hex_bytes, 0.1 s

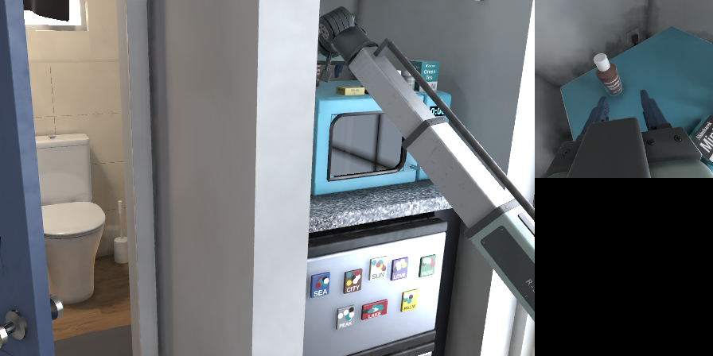R 155 129 1515, -2 55 84, 100 0 2, 57. Camera 1592, 1 27 96, 100 -2 0

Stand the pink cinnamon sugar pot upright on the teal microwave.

7DD8B57AD74680287F646
